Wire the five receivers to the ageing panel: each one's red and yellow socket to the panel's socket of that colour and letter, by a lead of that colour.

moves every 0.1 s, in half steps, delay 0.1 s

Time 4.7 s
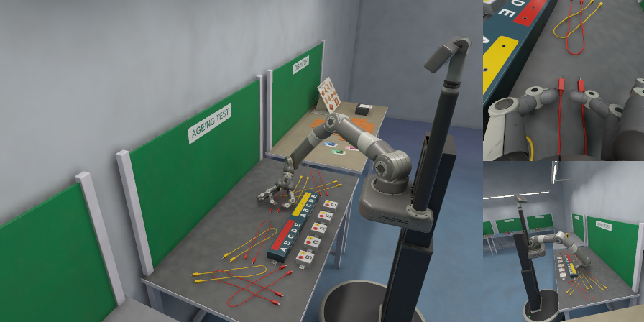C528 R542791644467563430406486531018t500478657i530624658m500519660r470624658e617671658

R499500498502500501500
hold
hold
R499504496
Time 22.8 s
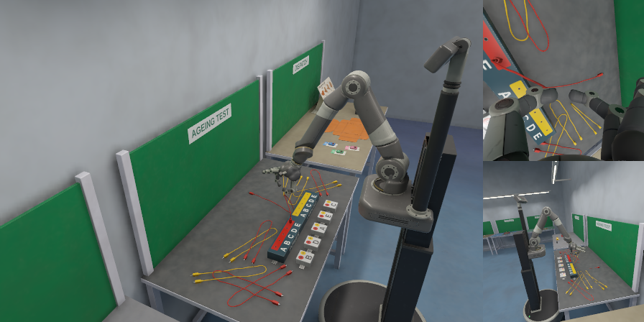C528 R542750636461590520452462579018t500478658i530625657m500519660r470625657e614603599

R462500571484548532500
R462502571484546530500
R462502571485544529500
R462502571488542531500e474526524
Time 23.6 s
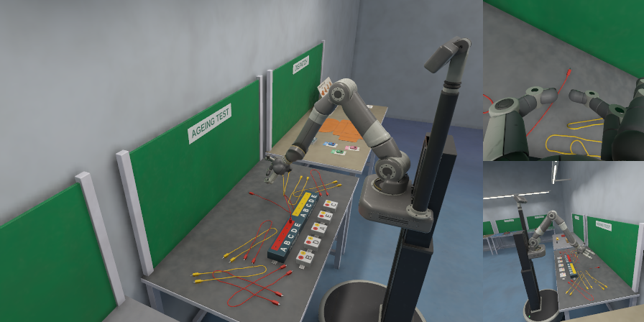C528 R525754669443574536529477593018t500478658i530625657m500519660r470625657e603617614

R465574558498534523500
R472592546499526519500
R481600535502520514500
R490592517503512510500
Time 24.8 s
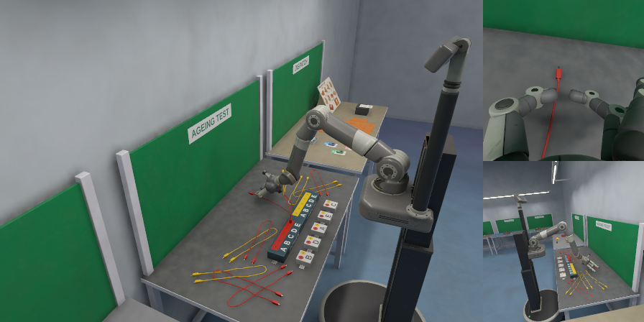C528 R518785681441564549553485584018t500478658i530625657m500519660r470625657e585649625

R499500498
R498500501
R490502503
R481504507500498500500
R471510515
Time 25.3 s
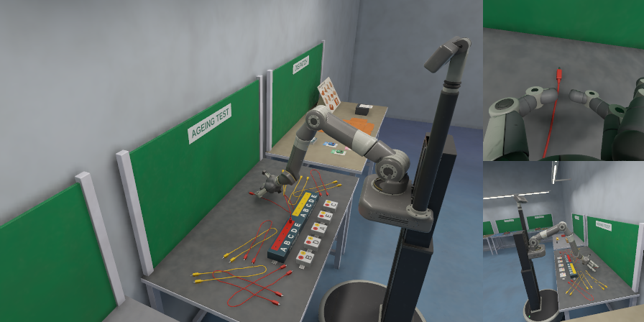C528 R516786681440564549552485584018t500478658i530625657m500519660r470625657e585650625

R466516518500498500500
R467520516
R474522512501498502500
R482520509
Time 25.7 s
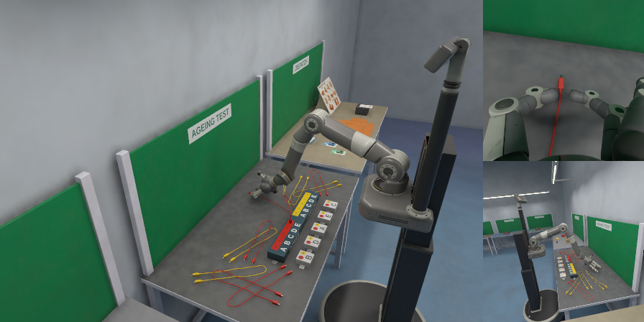C528 R509789685440564548551485585018t500478658i530625657m500519660r470625657e583656626

R491520507
R497514503
R500508500
hold
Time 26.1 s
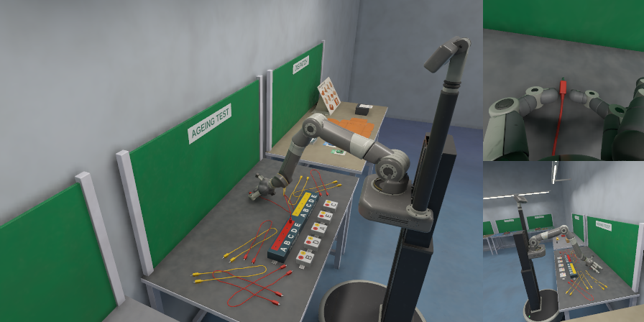C528 R507793686439563547551485585018t500478658i530625657m500519660r470625657e582660627

hold
Rt500504500m500497500
Rt500505500m500495500
Rt500505500m500495500
Rt500504500m500495500
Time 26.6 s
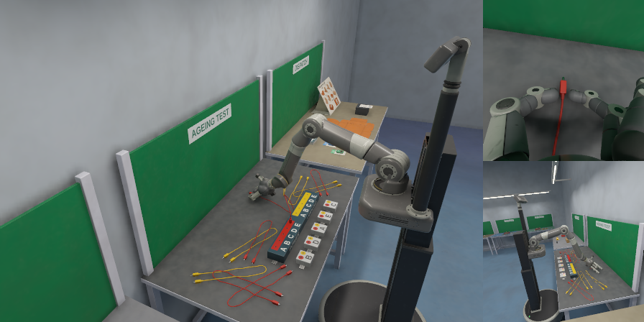C528 R507793686439563548551485585012t500481658i530625657m500516660r470625657e582660627

Rt500504500m500495500
Rm500495500
Rt500500499m500497499
Rt500502498i500497503m500495497r500498502
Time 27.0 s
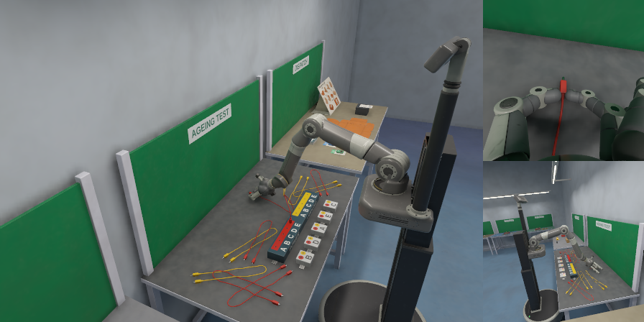C528 R507793686439563548551485585006t500484659i530625657m500513661r470625657e582660627

Rt500504497i500495505m500494496r500497503
Ri500494505m500494497r500496503
Ri500497503m500493497r500496503
R500498500t500505497i500498502m500493496r500497502
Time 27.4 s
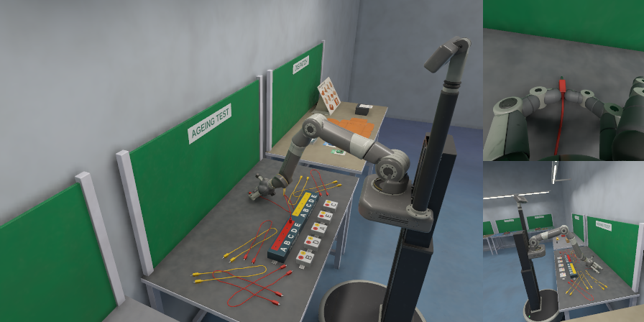C528 R507793686439563548551485585005t500484658i530619662m500512660r470621660e582660627

R500496500i500497503m500492496r500494505
R500488500t500506497i500498502m500491495r500493505
R500480500
R500472500t500507496i500499500m500490494r500496503
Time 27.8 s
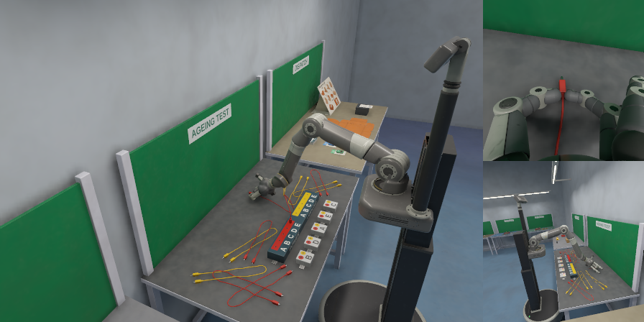C528 R507791686439563548551485585005t500484658i530618663m500512660r470615665e583658627

R500470500i500499501m500489494r500497502
R500478500t500508496m500488494r500497502
Rt500508495i500501499m500487493r500496502
hold
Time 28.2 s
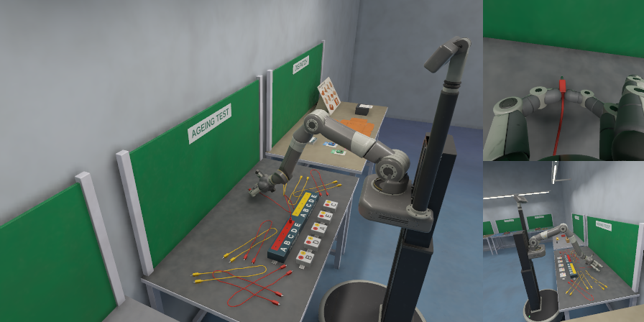C528 R507786686439563548551485585005t500484658i530615665m500512660r470611668e584654626

Rt500509495m500486492r500497502
Rt500510494i500501499m500485491r500497502
hold
Rt500511494i500502498m500484490r500497502
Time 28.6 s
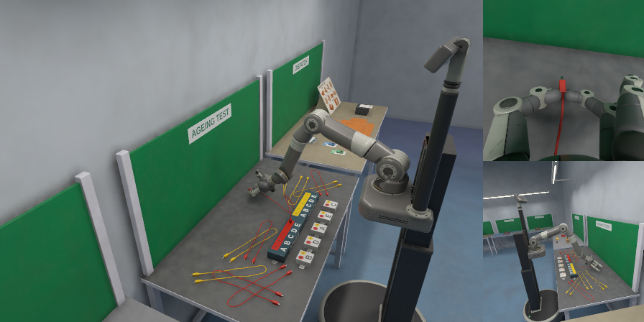C528 R507787686439563548551485585005t500484658i530610669m500512660r470607670e584654626

R500492500t500511493i500502498m500483489r500496502
R500480500i500501499m500482489r500494503
R500458500499498498500i500502499r500493504
R504440499501496498500i500502499m500483490r500494503
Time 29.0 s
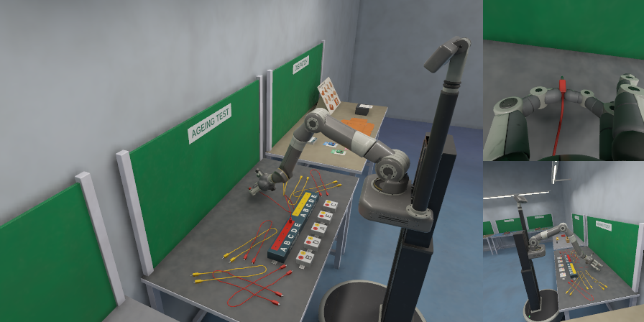C528 R507782686439564547550485585004t500484658i530606671m500512660r470601673e585650625

R510426493507490494500t500510494m500484490r500495503
R517418487511482488500i500501499r500496502
R527414480518472482500m500484491e532420466
R538418474525462478500e536420465
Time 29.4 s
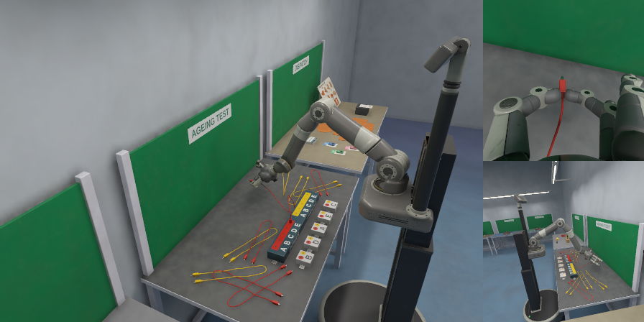C528 R511764683438565545537474589004t500484658i530608670m500512660r470596676e591634620

R543436469528456475500i500497502m500485491
R545456468530452475500i500496503r500499500
R547476468531452477500
R547490468533452476500i500499500
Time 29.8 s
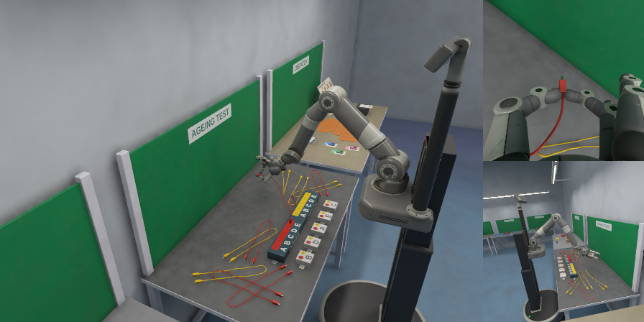C528 R521754676435566538499450586004t500484658i530605672m500512661r470595676e598622614

R546498466533450478500i500502498
R546500464531450479500
R546500466532452480500
R546502466532452480500
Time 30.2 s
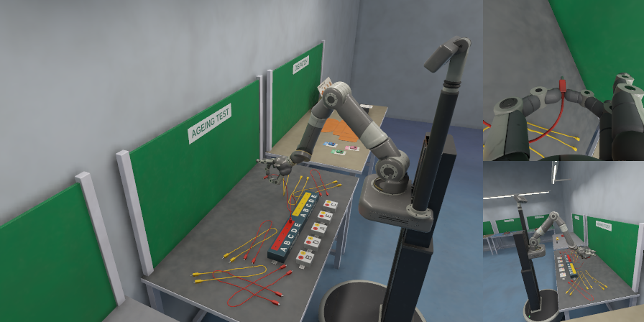C528 R531753668433568531461433563004t500484658i530601674m500512661r470595676e600617611

R546502466530452483500e503488482
R546500466530452483500e503490480
R546500466530452483500e503490482
R546500466531450485500e502490487
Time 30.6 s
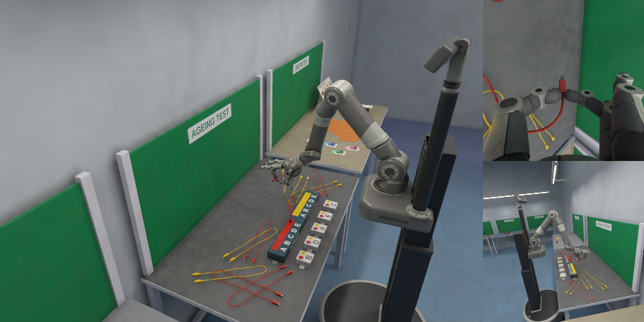C528 R542753660432570522435429526004t500484658i530601674m500512661r470595676e601615606

R547500468530452487500
R547500468530452487500
R547500468530452487500
R546500466530452489500
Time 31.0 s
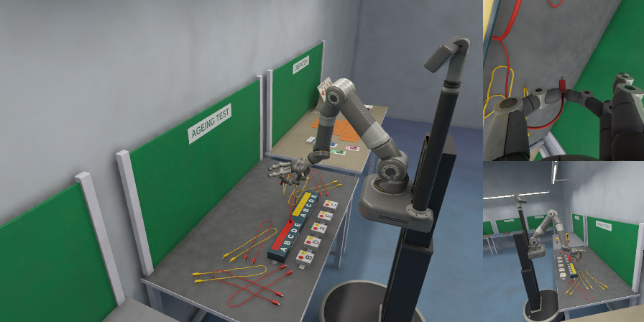C528 R552753653432572514426435483004t500484658i530601674m500512661r470595676e602613604

R544500466528452490500
R544500466526452490500
R546500466526450490500
R547500468525450493500e497498490
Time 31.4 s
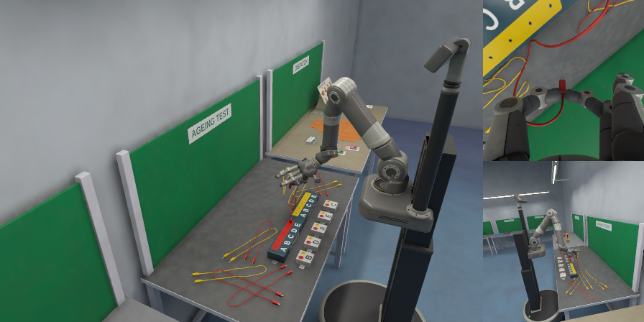C528 R562753645434575505437448443004t500484658i530601674m500512661r470595676e603611602

R547500468524452495500
R546502466524452495500
R546500466524450495500
R547500468522450496500
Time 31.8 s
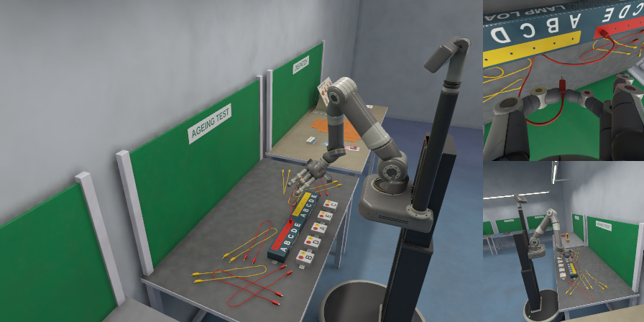C528 R573753638437577495463463415004t500484658i530601674m500512661r470595676e603611601

R547500468518452499500
R547502468516452499500
R547502468515450502500e491508507
R545500468516450504500e490512507
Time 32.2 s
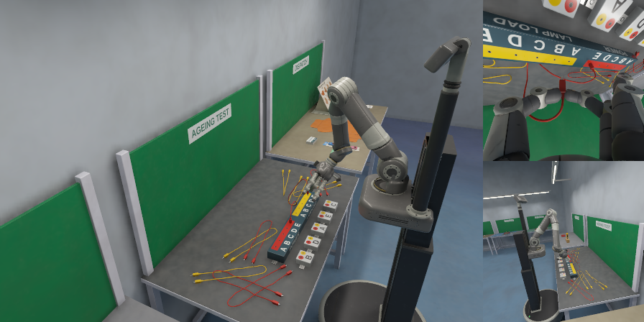C528 R584753630441579482498476403004t500484658i530601674m500512661r470595676e602612602

R545500468514452504500e491512513
R547504468512452507500e490514517
R546516470509454508500e482530532
R540532474507458510500e473546545
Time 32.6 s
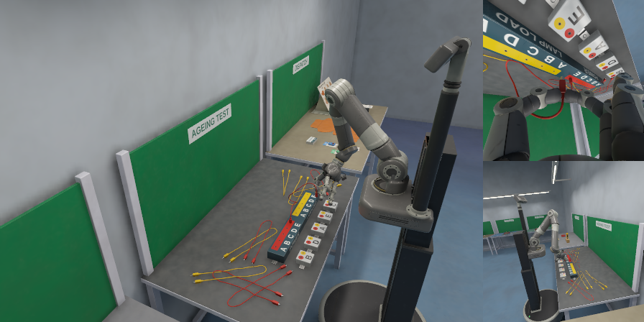C528 R594755623445578469534487407004t500484658i530601674m500512661r470595676e600616606

R531554479505466509500
R525572485504476505500
R514576490503486503500
R507570496
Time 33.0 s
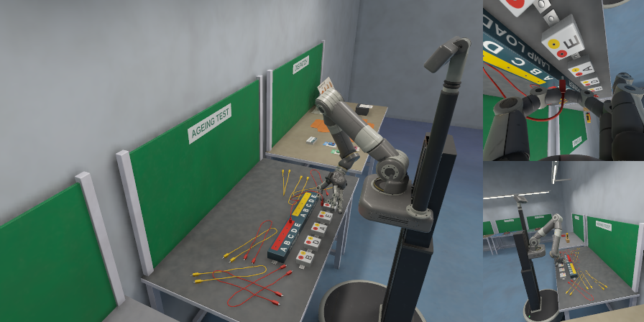C528 R599769619448576461553492415004t500484658i530601674m500512661r470595676e592632619

R504550499
R500530500500500500500
R500514500
hold
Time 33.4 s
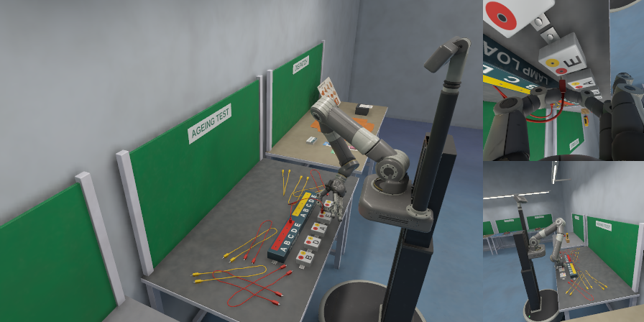C528 R600777619448576460553492416004t500484658i530601674m500512661r470595676e591639624

R500500500
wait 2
R500504500
R501510502
R501510502502500501500
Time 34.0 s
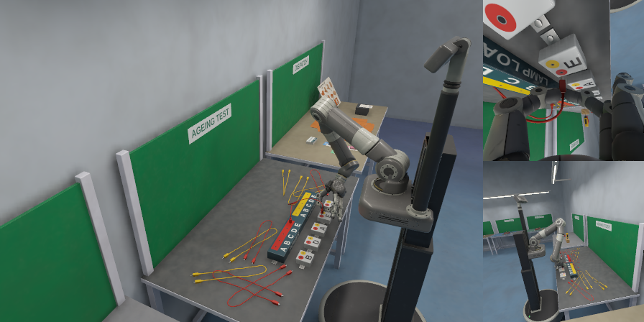C528 R600778619448576461553492415004t500484658i530601674m500512661r470595676e590641625

R500506500
R500504500500500500500
R500506500
R500506500
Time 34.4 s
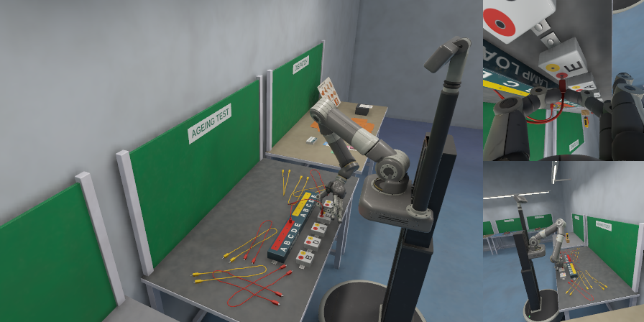C528 R600779619448576461553493416004t500484658i530601674m500512661r470595676e590642626

R502504499
hold
R500504500
hold
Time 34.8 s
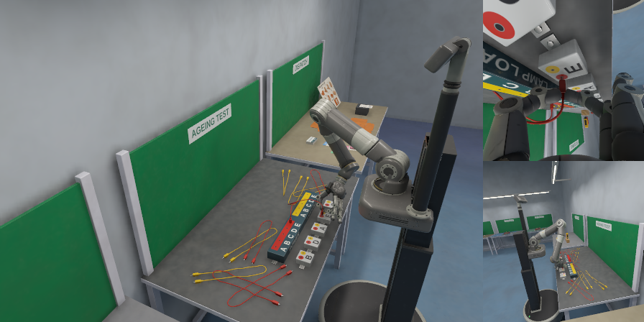C528 R600780619448576461553493416004t500484658i530601674m500512661r470595676e590642626

R500502500
Ri500507496m500483490
R500504500t500514491m500478485r500501500
R498506501501500496500t500515490m500477484e488504489
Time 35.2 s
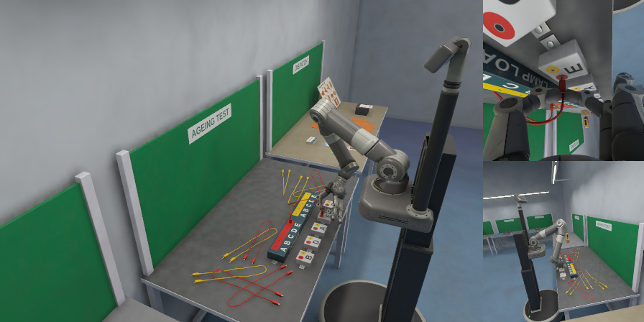C528 R600780619448576461553493416004t500484658i530604673m500512661r470595676e590642626

R498504501507500488500m500476484e474492462
R498502499513500480500r500499500
R497502497516498475500
R497502497516498475500
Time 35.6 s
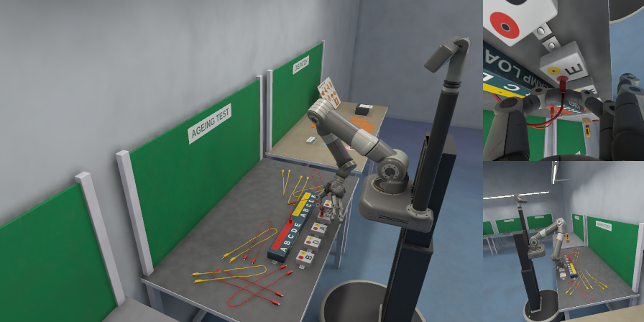C528 R600780619458585467553493415004t500484658i530607671m500512660r470595676e584638614

R497502497516498475500
R497504497515498473500
R498504499515498473500
R497504497515498473500
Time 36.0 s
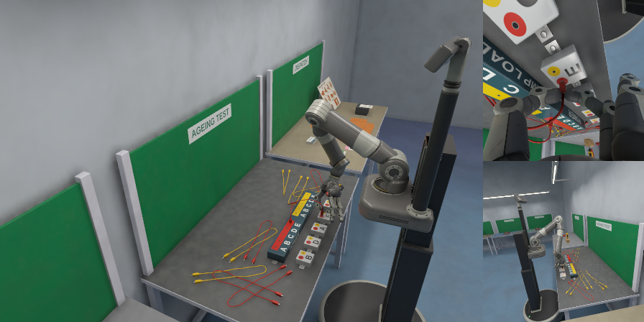C528 R600780619475594476553493415004t500484658i530607671m500512660r470595676e579633595

R499504496517498472500
R499504498516498475500
R499504498510498485500
hold
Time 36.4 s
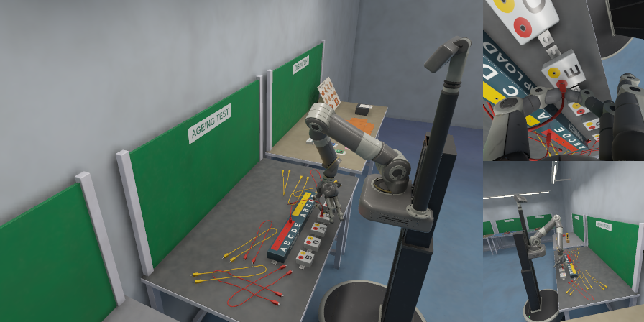C528 R600780619491599486553493415004t500484658i530607671m500512660r470595676e576632580

R502504499501500498500
hold
hold
R500506500
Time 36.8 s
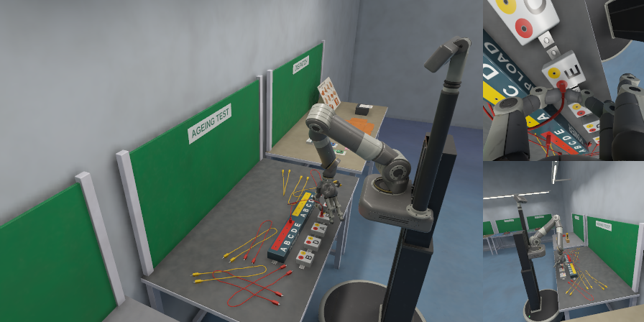C528 R600780619492599486553493415004t500484658i530607671m500512661r470595676e576632579

R500508500t500520487m500469477
R500510500t500521486m500468476
R500514500m500467475
R501514498
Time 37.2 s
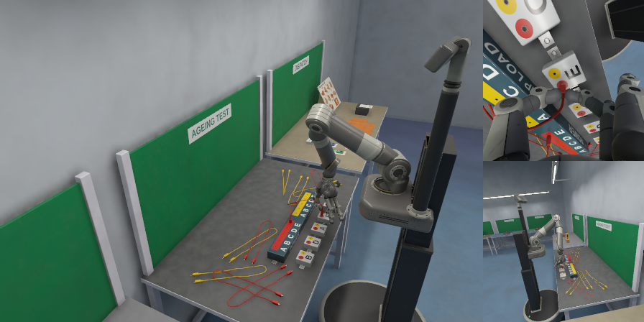C528 R600781619491599487553493415005t500485658i530607671m500512660r470595676e576632579

R501516498
R499518498
R499518498
Re491516496
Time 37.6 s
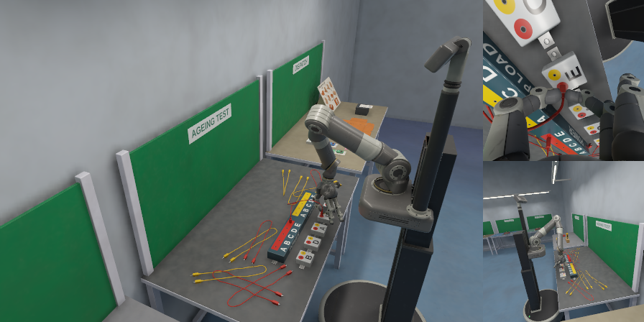C528 R600782619491599487553493415005t500485658i530607671m500512660r470595676e576633580

hold
hold
hold
R499510498
R499506498t500516490i500501499m500474483
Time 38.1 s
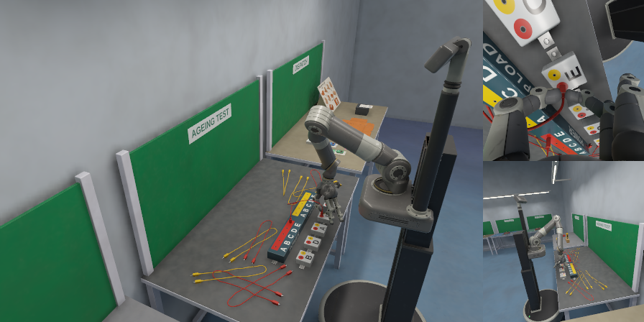C528 R600782619491599487553493415005t500485658i530607671m500512660r470595676e575634579

R499502498t500506497i500501500m500490495
R499500498t500499500m500501500
R500498500t500498500i500501499m500502500
R500494500t500496500m500504500
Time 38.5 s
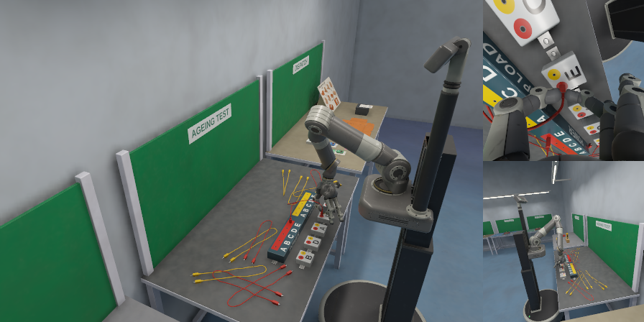C528 R600782619492599486553493415005t500484658i530606671m500512660r470595676e576633579

R502480501t500494500i500501499m500507500r500504498
R503462503i500510493m500506500r500517491
R498440513i500514490r500520489
R492422523i500514489r500517490e542442471
